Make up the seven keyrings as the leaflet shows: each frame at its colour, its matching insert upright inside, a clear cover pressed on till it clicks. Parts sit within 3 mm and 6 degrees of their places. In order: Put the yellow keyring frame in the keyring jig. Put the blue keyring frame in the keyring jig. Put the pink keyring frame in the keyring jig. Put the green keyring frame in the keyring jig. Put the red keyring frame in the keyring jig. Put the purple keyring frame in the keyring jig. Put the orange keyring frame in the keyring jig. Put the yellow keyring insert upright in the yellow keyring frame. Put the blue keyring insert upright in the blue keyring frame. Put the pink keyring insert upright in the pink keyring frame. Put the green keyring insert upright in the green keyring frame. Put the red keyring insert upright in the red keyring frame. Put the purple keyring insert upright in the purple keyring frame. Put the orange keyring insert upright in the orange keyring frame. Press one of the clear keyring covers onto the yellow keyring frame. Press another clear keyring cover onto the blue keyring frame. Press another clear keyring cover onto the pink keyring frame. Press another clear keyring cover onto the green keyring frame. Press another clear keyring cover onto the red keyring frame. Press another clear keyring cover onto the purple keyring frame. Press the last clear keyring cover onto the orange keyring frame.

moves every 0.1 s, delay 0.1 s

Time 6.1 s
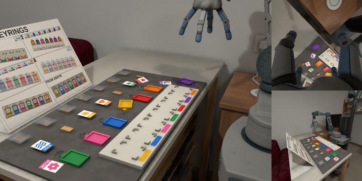C523 R571556523500600500455500411160t500407658i593500658m500593658r407500658e607500464

hold
R500497500e500497500
R500491500e500491500
R500483500e499483500
R500476500e497477497
R500471500e494475494
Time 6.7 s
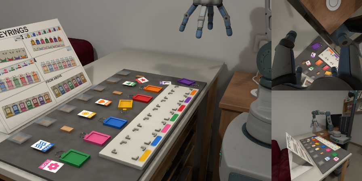C523 R571551523500600500455500411160t500407658i593500658m500593658r407500658e607496464

R500472500e496476496
R499474500e499477499
R500477500e501478502
R500481500e506480506
R500489500e506488507
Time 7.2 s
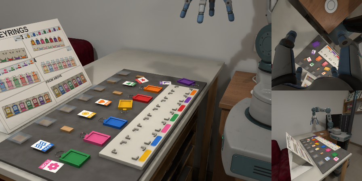C523 R571537523500600500455500411160t500407658i593500658m500593658r407500658e606483463

hold
hold
hold
hold
hold
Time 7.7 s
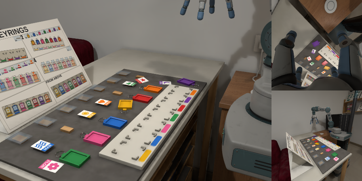C523 R571536523500600500455500411160t500407658i593500658m500593658r407500658e607480464

Ri503500499r497500499
Ri511500495r489500495
Ri518500490r482500490
Ri523500486r477500486
Ri515500490r485500490
Ri514500490r486500490
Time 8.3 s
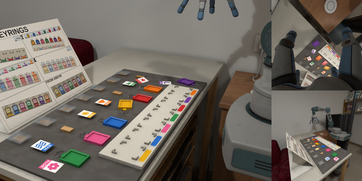C523 R571536523500600500455500411160t500407658i609500649m500593658r391500649e607480464

Ri509500492r491500492
hold
Rt500501500i503500497m500499500r497500497
R499500500t500512500m500488500
R498501499
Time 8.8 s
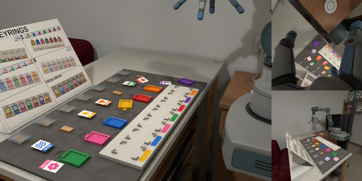C523 R571536523500600500455500411160t500407658i624500638m500593658r376500638e607480464

R498502498t500511499m500489499
Rt500511499m500490499
Rt500512500m500489500
Rt500512500m500488500
Rt500513500m500488500
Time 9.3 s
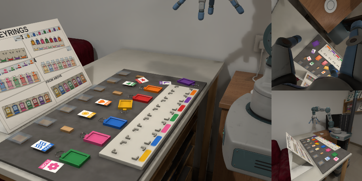C523 R570536522500600500455500411130t500427657i624500638m500576657r376500638e608480465

R500500500t500512500m500488500
R493503499500502501500t500512500m500488500
R478509496498506502500t500512500m500488500
R459518491497511502500t500512500m500488500
R438528484495517503500t500512500m500488500
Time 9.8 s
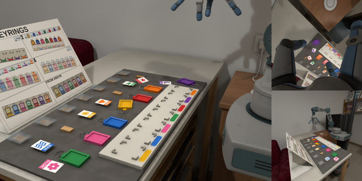C523 R567538522498600499452498412094t500445657i624500638m500558658r376500638e606480465

R426536475494522503500t500512500m500488500
R417543466494526501500t500512500m500488500
R415549455494529499500t500505500m500488500
R420553445496531497500t500505500m500494500e446502495
R429555439498532496500m500494500e445502488
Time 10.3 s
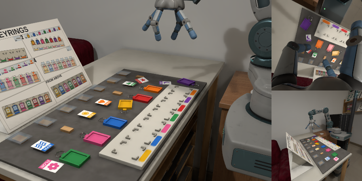C523 R528558507494599490420490440059t500463657i624500638m500541658r376500638e586482469

R440553438501530495500t500504499i499500501m500495499r501500501e448503484
R455549441503528495500t500509497i496500504m500486496r504500504e453504481
R468542447505524496500t500500501i501500500m500499500r499500500e460503478
R478535456506519498500t500498501i501500499r499500499e467502479
R486526467506514499500
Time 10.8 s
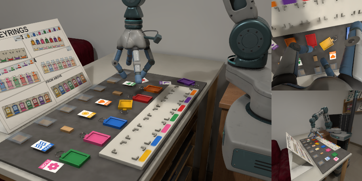C523 R499585476499600494401499489040t500470656i622500640m500529656r378500640e559484461

R492517479504510500500t500498500
R497508490502505500500
R499502496
hold
hold
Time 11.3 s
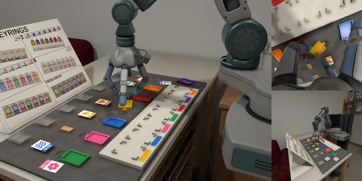C523 R495593466500600500400500505050t500466657i624500638m500534657r376500638e552485456

hold
R500507500
R499514500
R498518500
R498517499
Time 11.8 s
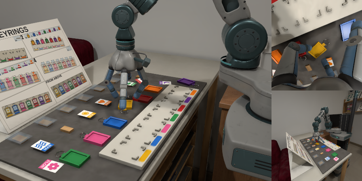C523 R495597466500600500400500505050t500465657i624500638m500534657r376500638e550485456

R499513499
R499508499
hold
R500501500
hold
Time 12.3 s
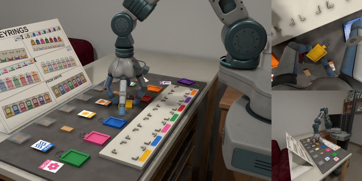C523 R494602466500600500400500505050t500465657i624500638m500534657r376500638e546488456

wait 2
Rt500505500m500495500
hold
Rt500505500m500495500
Rt500505500m500495500
Rt500505500m500495500
Rt500502499m500496499
Rt500504497i497500503m500492496r503500503
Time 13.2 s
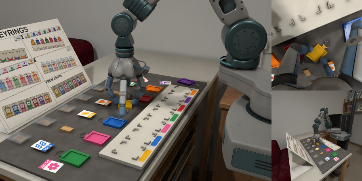C523 R494602466500600500400500505038t500472658i624500638m500529658r376500638e546487456

Ri495500505r505500505
Rt500506499i493500506m500491497r507500506
Rt500505499i496500503m500493498r504500503
Ri498500502m500494499r502500502
Rt500504499i496500503m500493498r504500503
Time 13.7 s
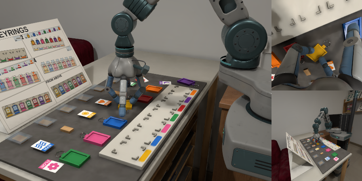C523 R494601466500600500400500505027t500477656i618500643m500523656r382500643e546487456

Ri494500504m500492497r506500504
R500499500t500505498i496500503m500491496r504500503
R500494500t500506498i495500504m500490496r505500504
R500484498t500507497i493500504m500489495r507500504
R501473494i495500503m500488494r505500503
R501471485500501500500t500508496i498500501m500486493r502500501
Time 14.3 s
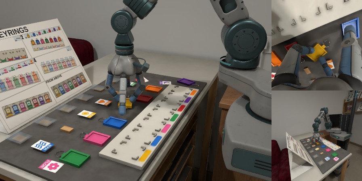C523 R494598466500600500400500505027t500477656i611500649m500522656r389500649e548486456

R502478473500503500500t500509496i495500503m500485493r505500503
R503487463500511499500t500510495i494500503m500484492r506500503
R503495458500521499500
R503499457500528500500i495500503r505500503
R503500456499532500500i495500502r505500502
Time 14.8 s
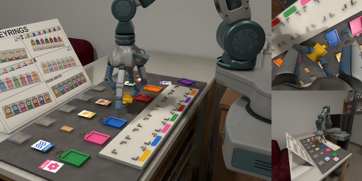C523 R495589451500600500402500521027t500477656i603500653m500522656r397500653e554482449

R503500456499534500500
R503500456500534500500
R503500457500534500500
R503500457499534500500
R504500457499534500500
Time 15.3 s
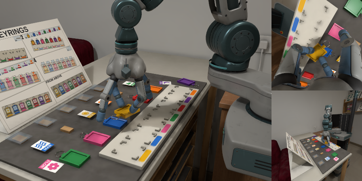C523 R497589427500600501432499574027t500477656i598500655m500522656r402500655e553480440

R503500457500534500500
R503501460500533500500
R503502465499533500500
R502504471499534500500
R502506477499534500500
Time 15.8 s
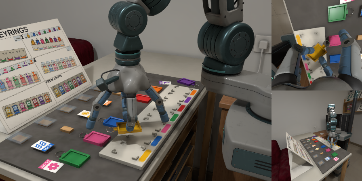C523 R498589406500600500488500599027t500477656i598500655m500522656r402500655e549479431

R501508483500532500500
R501508488500529500500
R501506492500522500500e495503496
R500504495499512500500
R500503499
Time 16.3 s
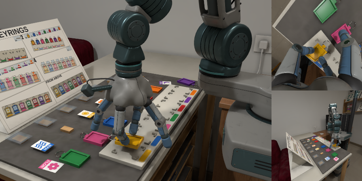C523 R499593397500600500541500591027t500477656i598500655m500522656r402500655e545480425

hold
R500500500500500500500
hold
hold
hold
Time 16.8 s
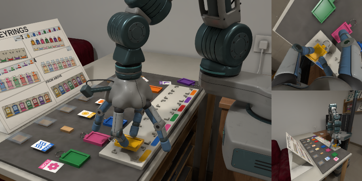C523 R499594397500600500545500589027t500477656i598500655m500522656r402500655e545481425

R499506499
R499512498501501500500
R499512498
R500509499
hold
